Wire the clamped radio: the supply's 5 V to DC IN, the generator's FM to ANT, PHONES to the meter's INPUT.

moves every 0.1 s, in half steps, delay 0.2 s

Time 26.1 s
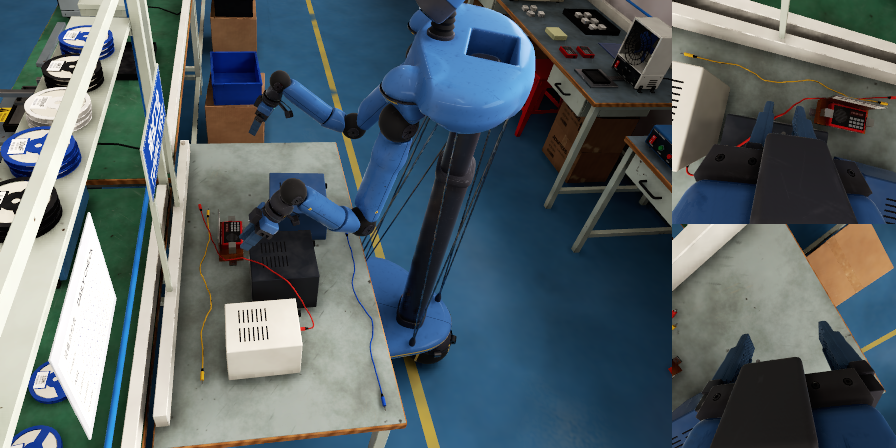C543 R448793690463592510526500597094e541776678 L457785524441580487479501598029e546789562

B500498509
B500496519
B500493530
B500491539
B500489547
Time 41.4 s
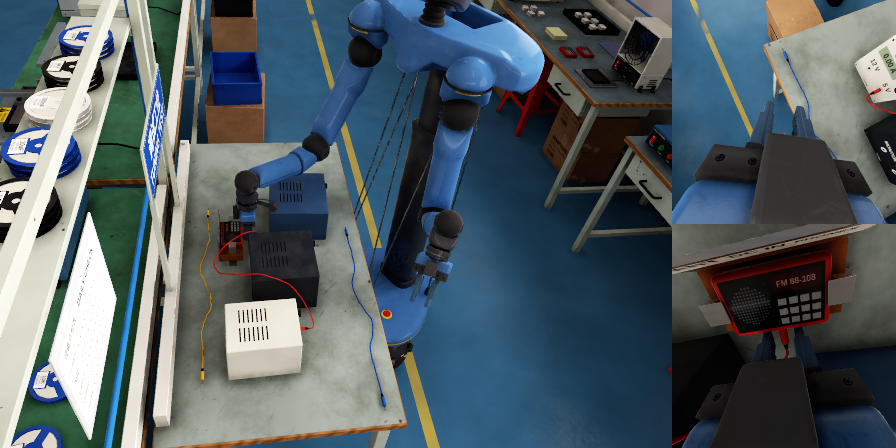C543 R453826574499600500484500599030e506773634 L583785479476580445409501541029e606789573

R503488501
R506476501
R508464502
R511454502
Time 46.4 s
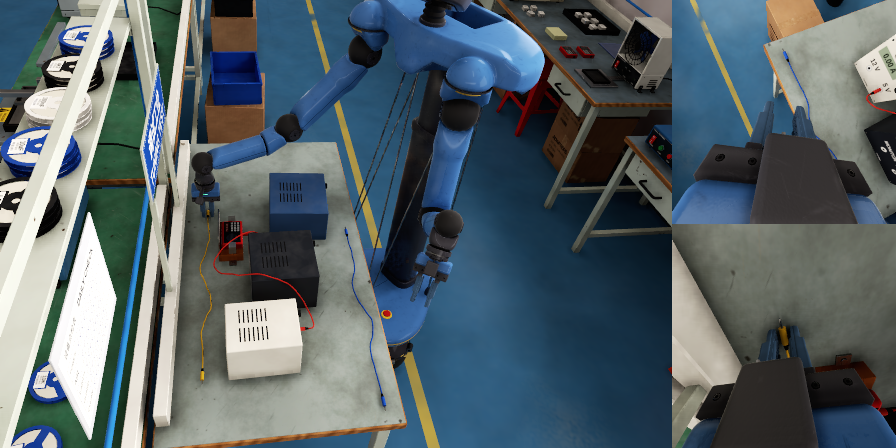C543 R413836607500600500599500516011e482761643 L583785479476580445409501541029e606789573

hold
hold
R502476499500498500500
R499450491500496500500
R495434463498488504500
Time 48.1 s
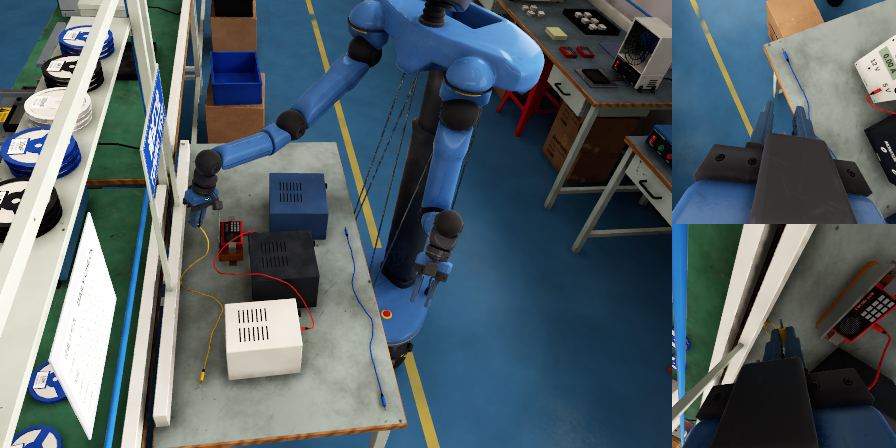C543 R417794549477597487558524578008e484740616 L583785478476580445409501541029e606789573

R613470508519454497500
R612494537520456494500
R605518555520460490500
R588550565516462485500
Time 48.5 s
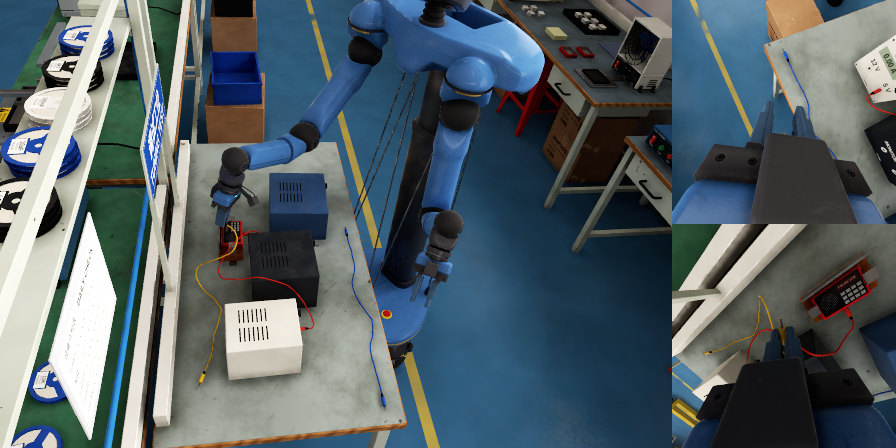C543 R440786546480598491526514596008e496748613 L583785478476580445409501541029e606789573

R564578568512464482500
R545600559509470485500
R532608546506476487500
R522598531504482488500
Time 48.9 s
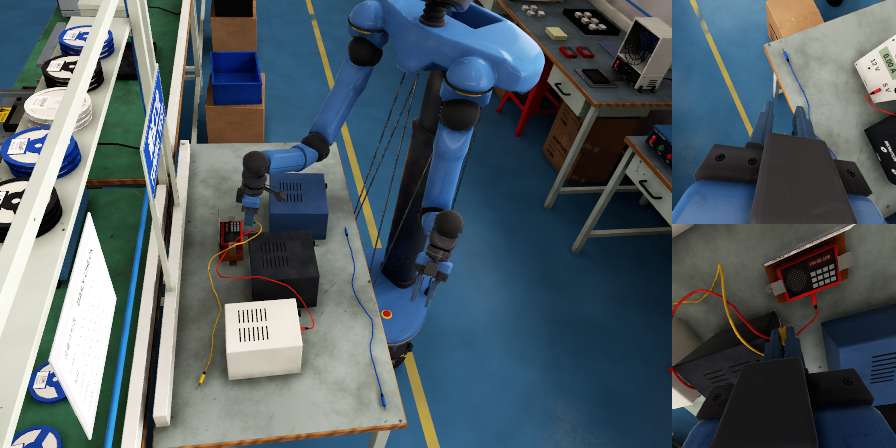C543 R458799559491600498498502600008e505764622 L583785479476580445409501541029e606789573

R512584518503488491500
R504560509501492494500
R499540506501496497500
R494522502
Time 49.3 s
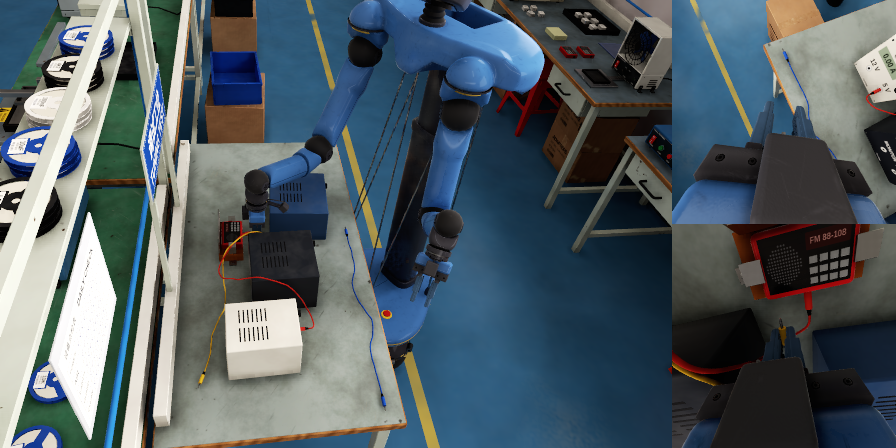C543 R462819565500600500485500599009e508771629 L583785479476580445409501541029e606789573

R493508500
hold
hold
R500500500
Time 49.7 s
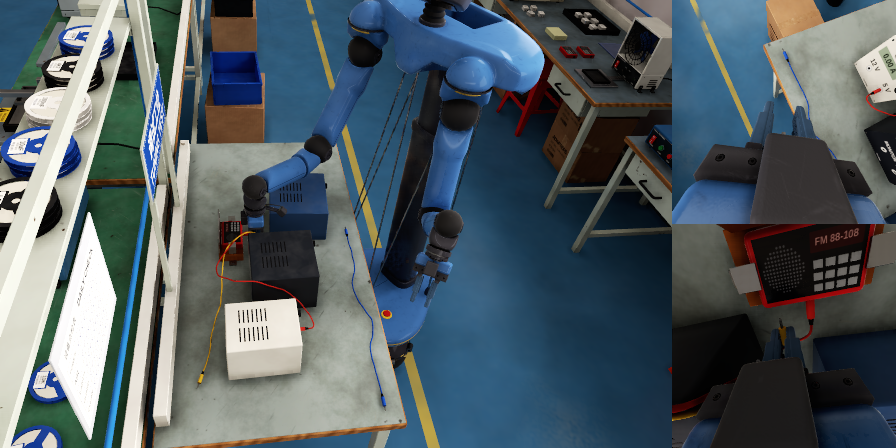C543 R461823565500600500484500599009e508771630 L583785479476580445409501541029e606789573

hold
hold
hold
hold
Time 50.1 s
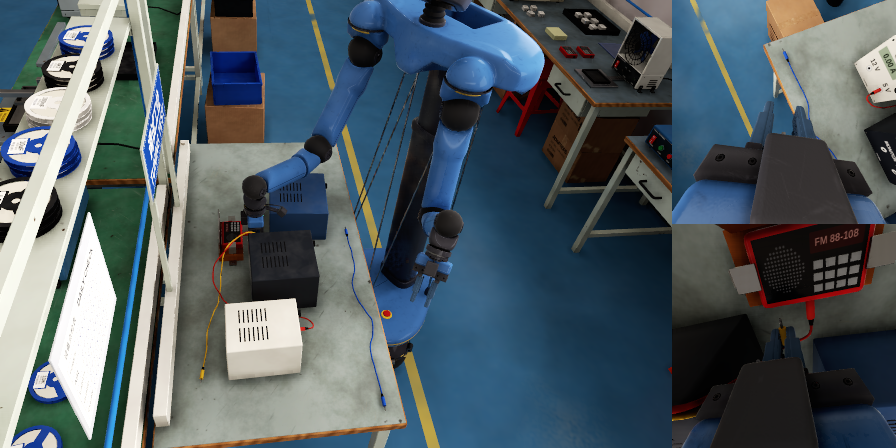C543 R461823565500600500484500599009e508771630 L583785479476580445409501541029e606789573

hold
hold
hold
R497508499
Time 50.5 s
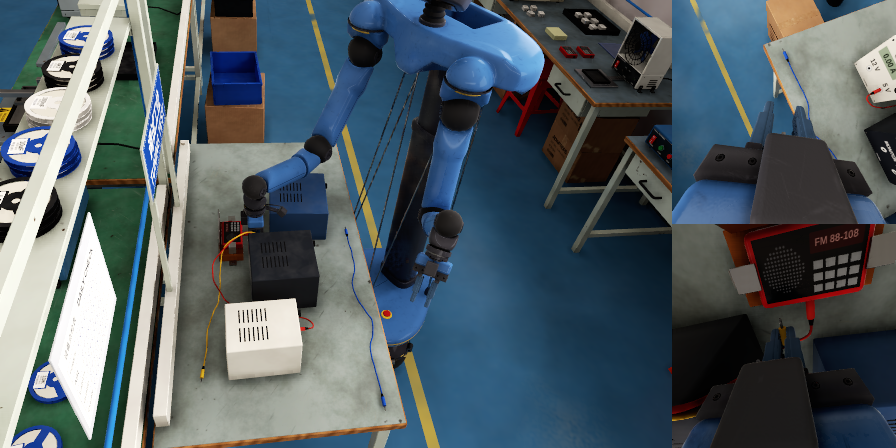C543 R461823565500600500484500599009e508771630 L583785479476580445409501541029e606789573

R497514499
R497514499
R497510499
R494504499
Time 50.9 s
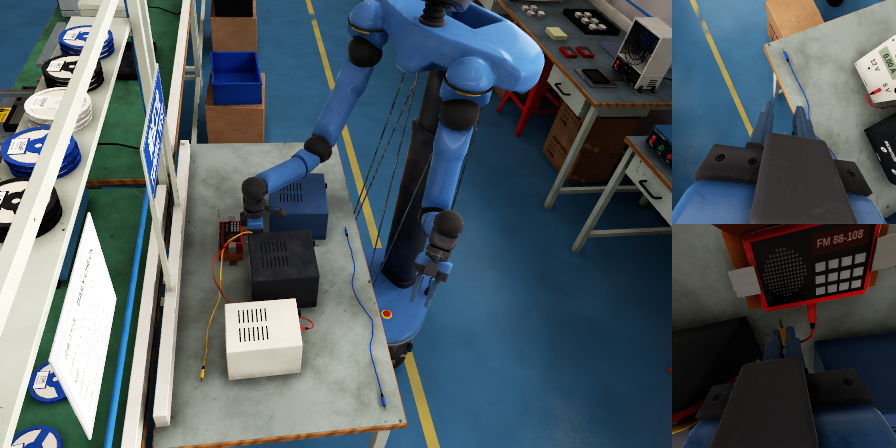C543 R460825565500600500484500599009e508771629 L583785479476580445409501541029e606789573

R490500499
R490500499
R492498498
R490498499
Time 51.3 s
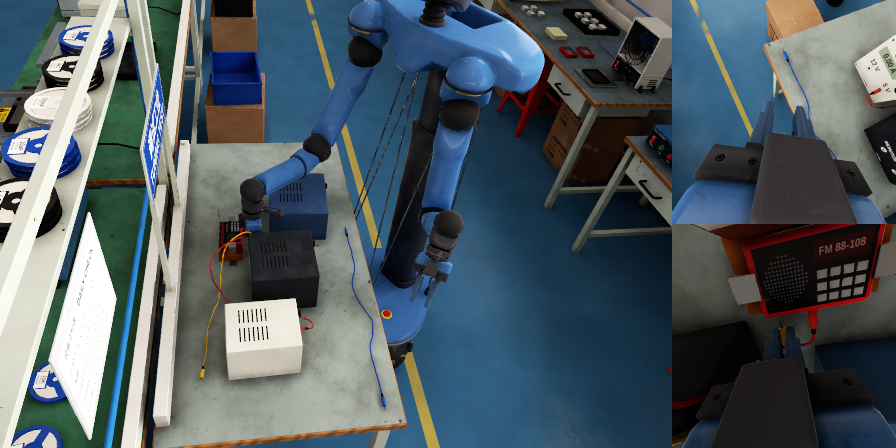C543 R459826565500600500484500599009e507770629 L583785479476580445409501541029e606789573

R490500499
R494500499
hold
hold
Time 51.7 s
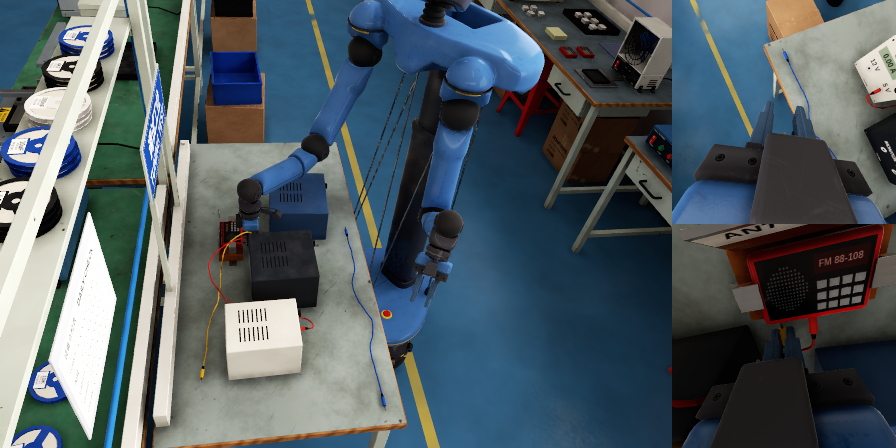C543 R457826565500600500484500599009e505769628 L583785479476580445409501541029e606789573

R492500498
R486500497
R483500496
R482500498
R479500497
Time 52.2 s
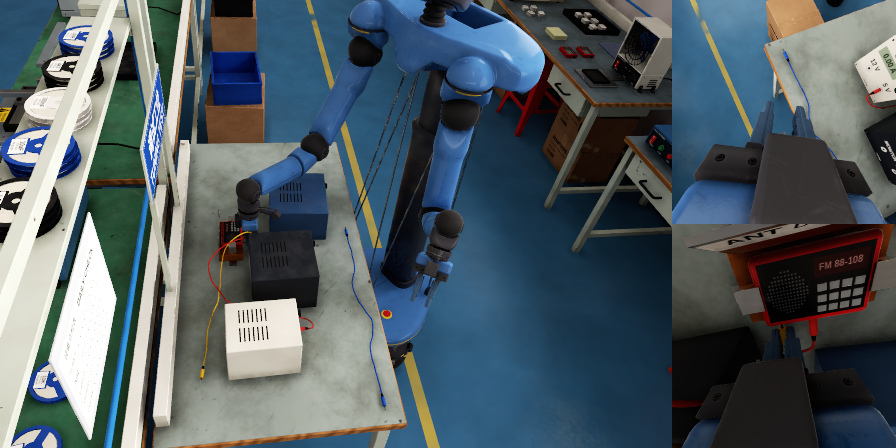C543 R456826565501600500484500599009e504768627 L584785479476580444409501541029e606789573

R476500496
R476500496498500504500
hold
hold
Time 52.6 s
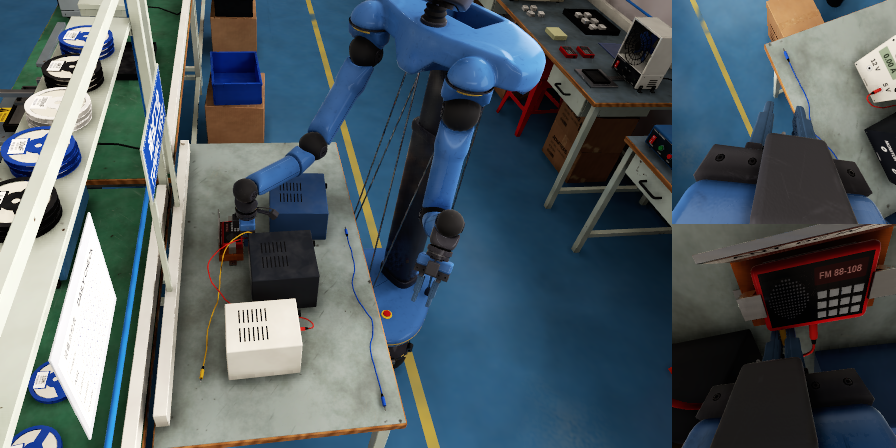C543 R454826564502600501484500599009e503766626 L584785479476579444409500541029e606789573

hold
R494500499
R504500499
R506500501
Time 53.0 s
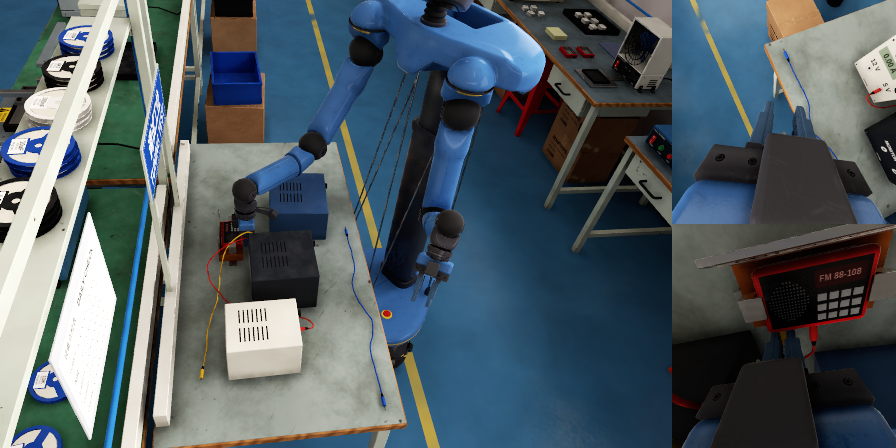C543 R454826564502600500484500599009e503766626 L584785479476580444409500541029e606789573

hold
hold
R503500501500500500522
hold
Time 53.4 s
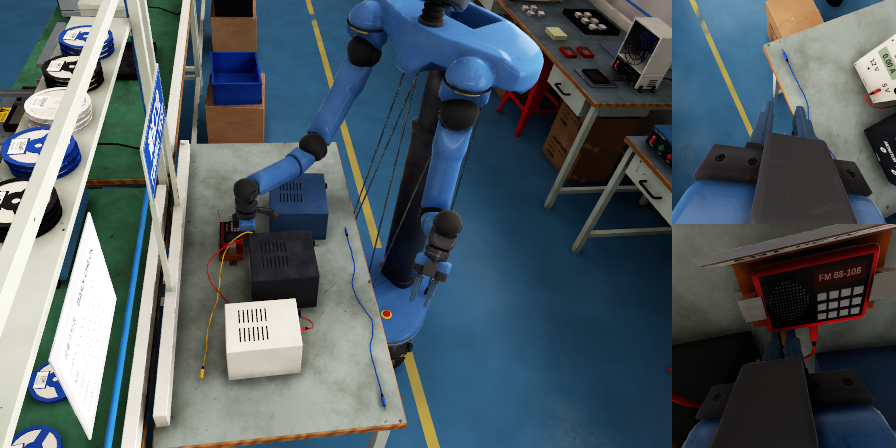C543 R454826564500600500484500599009e504768627 L583785478476580445409501541029e606789572

R503500501
R501500502
hold
R497498499
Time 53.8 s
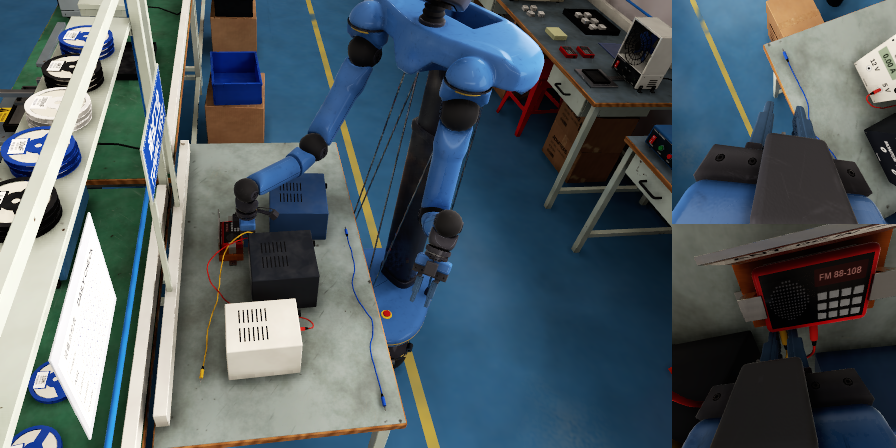C543 R454826564500600500484500599021e504768627 L583785479476580445409501541029e606789573

hold
R500496500
R503486501
R506476501
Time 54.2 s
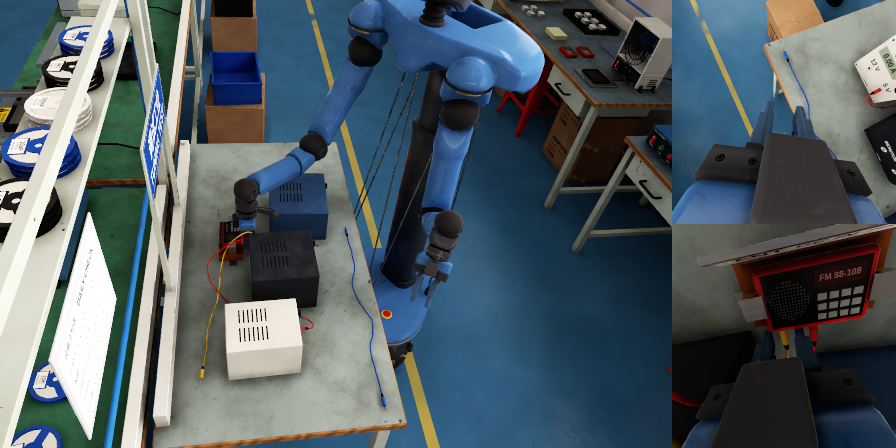C543 R454826564500600500484500599031e504767627 L583785479476580445409501541029e606789573

R508464502
R511454502
R510458501
R507468500
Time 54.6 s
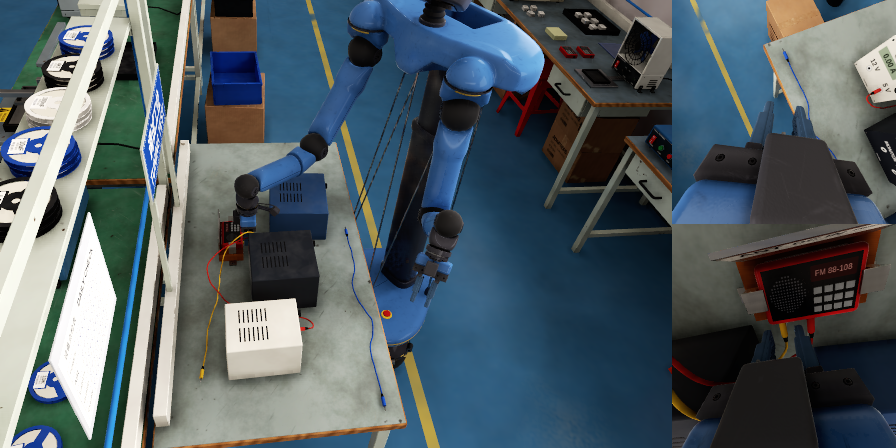C543 R455821565500600500484500599031e504768628 L583785479476580445409501541029e606789573

R503482501
hold
hold
hold
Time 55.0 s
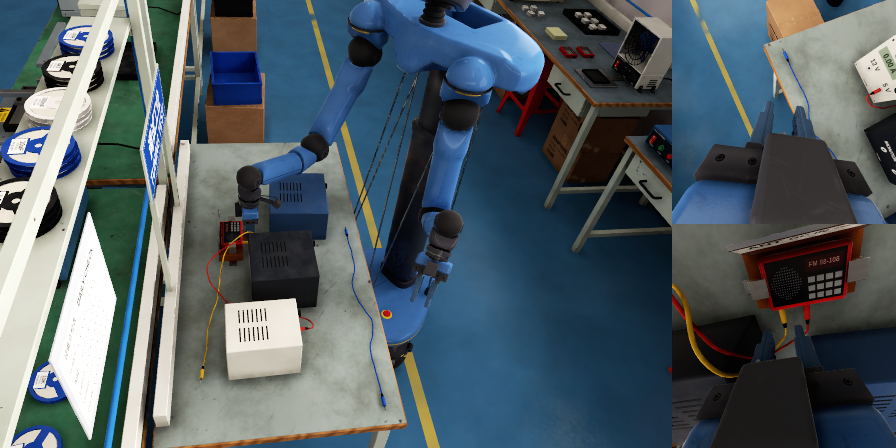C543 R457814565500600500484500599031e505768628 L583785479476580445409501541029e606789573

R490476507499500510500
R479450511499500520500
R468426516495500529500
R460412519494500535500
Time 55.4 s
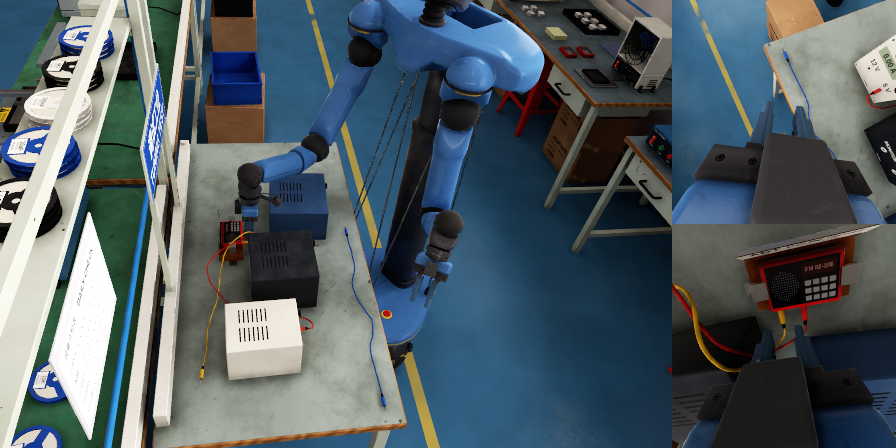C543 R455810566495600499484500599031e505769628 L583785478476580445409501541029e606789573

R463418520496500534500
R468432516497500528500
R477450513497500521500
R484464508498500516500
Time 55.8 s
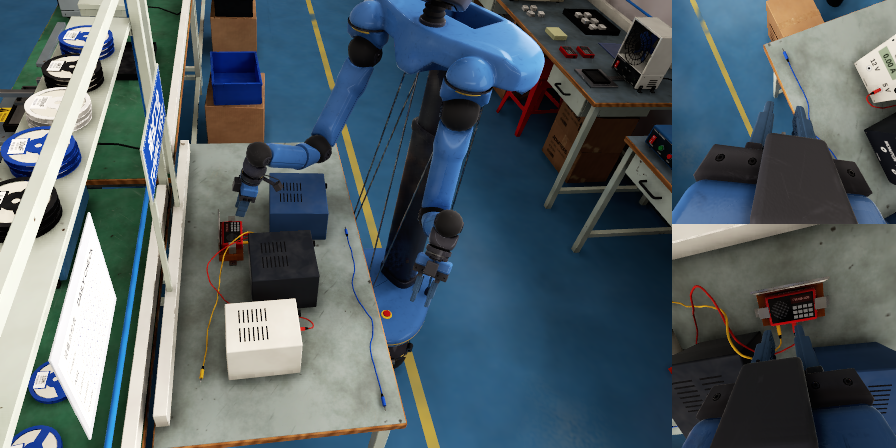C543 R447793570471595495484500599031e507771630 L583785479476580445409501541029e606789573

R491482504498500508500
hold
hold
hold
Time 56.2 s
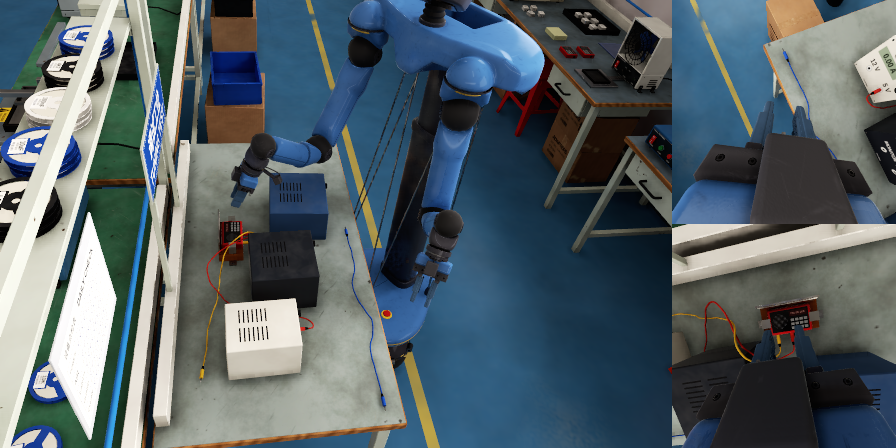C543 R444786571462592493484500599031e508772630 L583785479476580445409501541029e606789573

B500502498
B500506491
B501513481
R502498499 B502520471
B502527461
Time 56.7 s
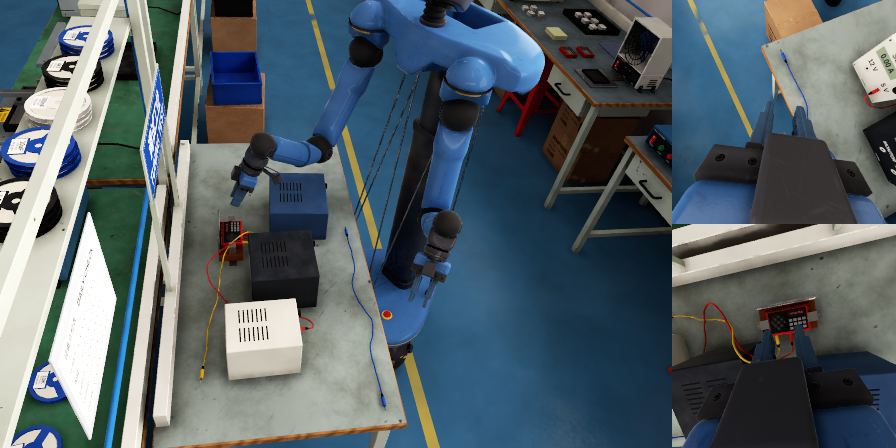C543 R443786573462592494486500599031e509772631 L581785478475580445410501543029e606789572

B503533453
B504538445
B504542439
B505545433
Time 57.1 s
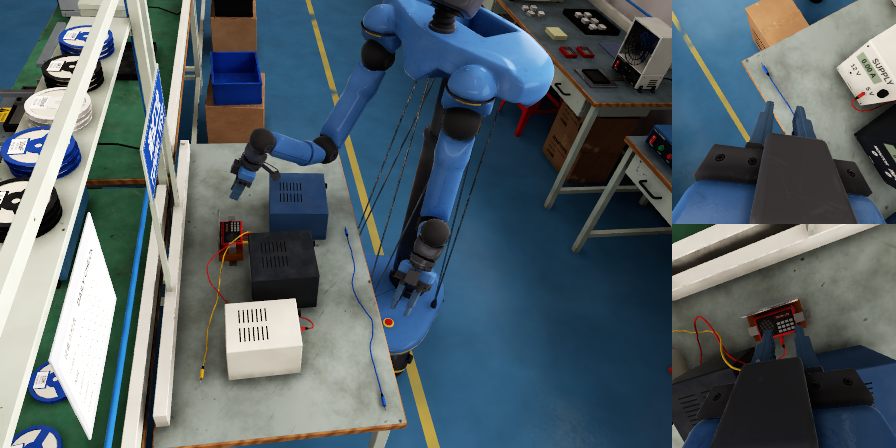C543 R442786581461592499499500600031e514772630 L566785469468580449416501554029e603789561

B506548429
B506550425
B506552423
B506553423
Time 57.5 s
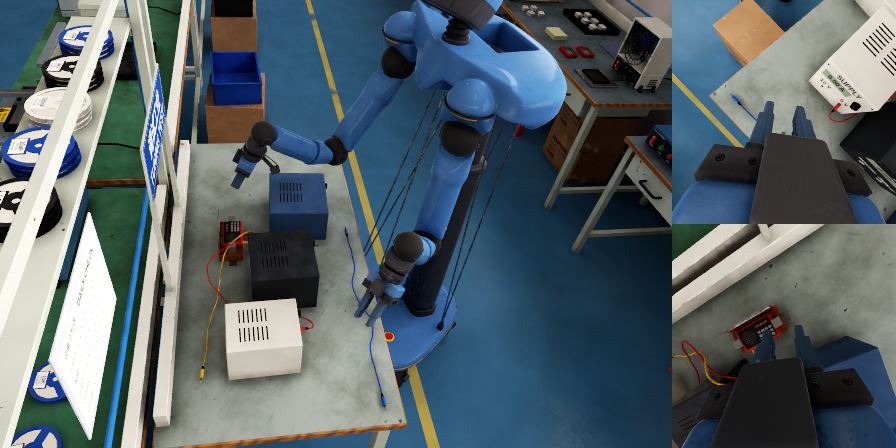C543 R442786596462592507520500598031e522772629 L540785460458580457429501571029e596789542

B506553423
B506550425
B506548428
B505545433
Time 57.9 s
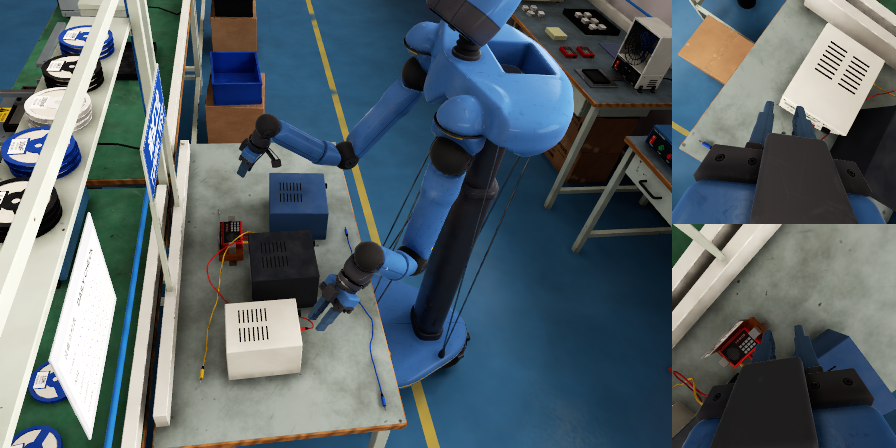C543 R447786612465592516543500590031e532772625 L509785456448580468448501586029e582789523

B504542439
B504537445
B503532453
B502526462
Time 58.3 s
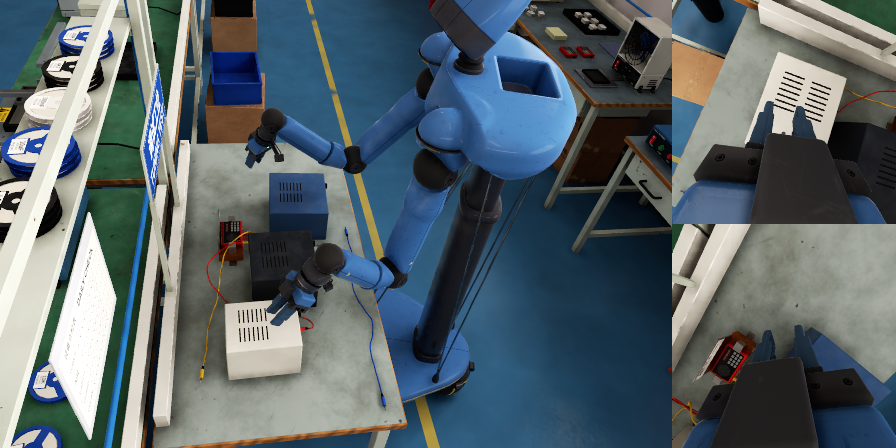C543 R452786625469592523560500580031e539772620 L482785460443580479467501594029e567789510

B501520470
B501513480
B500506490
hold
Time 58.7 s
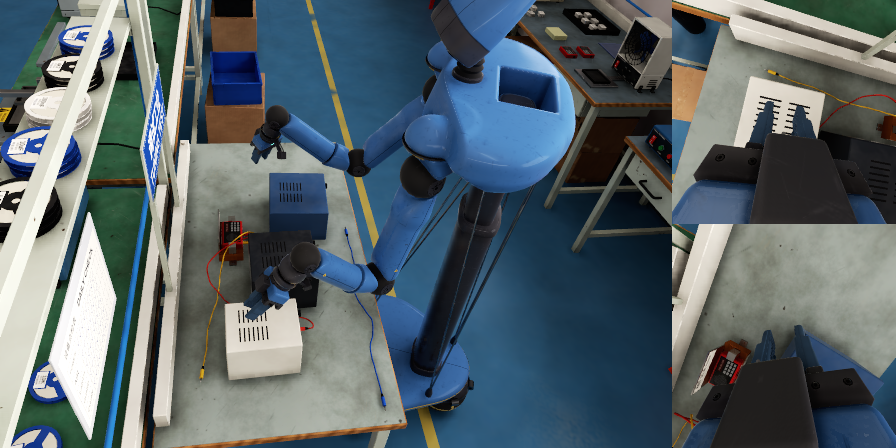C543 R457786631472592527569500573031e543772616 L467785464441580486477501597029e557789503

hold
hold
hold
hold
